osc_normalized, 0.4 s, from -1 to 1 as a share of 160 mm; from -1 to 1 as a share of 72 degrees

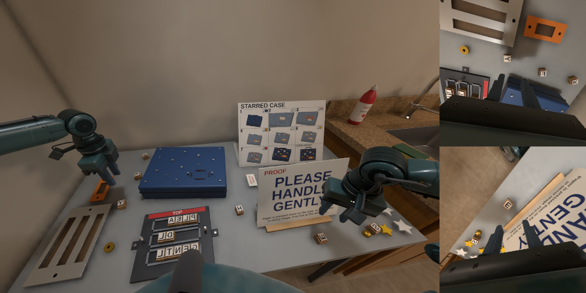R 286 -370 121, 5 -3 -100, 56 83 0, 42. L 510 286 144, 0 -1 -100, 100 -1 0, 35. Base. Camera 114 -14 550, 77 -12 -62, -16 -99 0

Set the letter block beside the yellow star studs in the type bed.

[-0.082, -0.701, -0.108, 0.022, 0.018, -0.381, 0.24, 0.000, 0.000, 0.000, 0.000, 0.000, 0.000, 0.37, 0.000, 0.000, 0.000]
